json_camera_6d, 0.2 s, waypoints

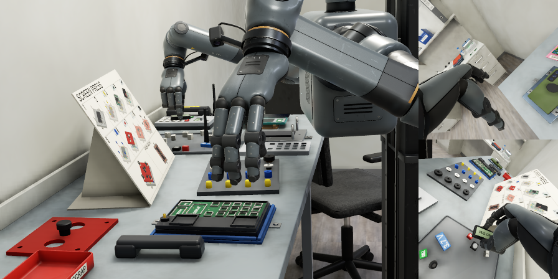R -89 -77 1863, 8 96 25, -18 26 -95, 12, tips 17 27 124, 25 67 125, 6 44 69, -13 41 62. L 45 25 811, 8 98 20, 41 -22 88, 96, tips 17 13 122, 29 -106 123, 6 -107 125, -18 -107 121. Base. Camera 460, -6 -97 -23
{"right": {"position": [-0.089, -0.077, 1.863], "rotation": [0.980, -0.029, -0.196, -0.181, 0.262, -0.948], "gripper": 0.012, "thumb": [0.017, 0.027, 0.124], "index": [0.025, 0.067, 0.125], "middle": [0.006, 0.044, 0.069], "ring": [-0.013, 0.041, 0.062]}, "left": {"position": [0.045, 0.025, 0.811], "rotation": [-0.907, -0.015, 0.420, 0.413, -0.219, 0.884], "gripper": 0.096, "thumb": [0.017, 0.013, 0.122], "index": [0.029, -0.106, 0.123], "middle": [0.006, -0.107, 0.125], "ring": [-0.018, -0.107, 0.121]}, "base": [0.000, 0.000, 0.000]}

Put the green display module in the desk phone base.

{"right": {"position": [-0.084, -0.063, 1.801], "rotation": [0.995, -0.074, -0.064, -0.043, 0.258, -0.965], "gripper": 0.000, "thumb": [0.018, 0.031, 0.123], "index": [0.025, 0.062, 0.124], "middle": [0.006, 0.044, 0.070], "ring": [-0.013, 0.041, 0.062]}, "left": {"position": [0.045, 0.025, 0.811], "rotation": [-0.907, -0.015, 0.420, 0.413, -0.219, 0.884], "gripper": 0.096, "thumb": [0.017, 0.013, 0.122], "index": [0.029, -0.106, 0.123], "middle": [0.006, -0.107, 0.125], "ring": [-0.018, -0.107, 0.121]}, "base": [0.000, 0.000, 0.000]}
